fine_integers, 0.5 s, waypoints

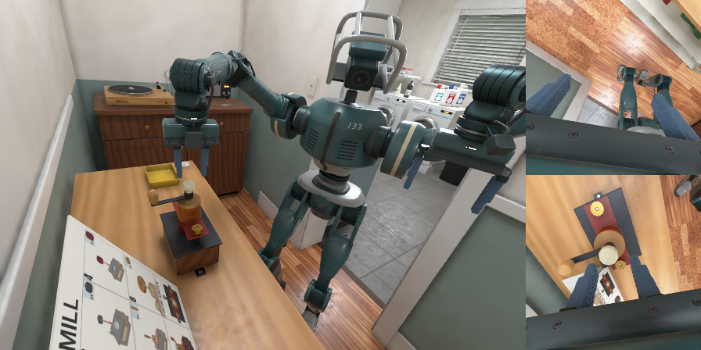R 580 -172 251, 0 -1 -100, -84 54 0, 43. L 357 312 316, 0 0 -100, 0 -100 0, 110. Base. Camera 912 220 529, -76 -45 -47, -56 82 13
57954,-17173,25116,15048,-27503,84,4350,35682,31214,31613,31415,9,8,11000,0,0,0

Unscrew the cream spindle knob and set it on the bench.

58337,-17826,21647,15055,-27492,80,1850,35682,31234,31544,31416,9,5,11000,-9,-12,0
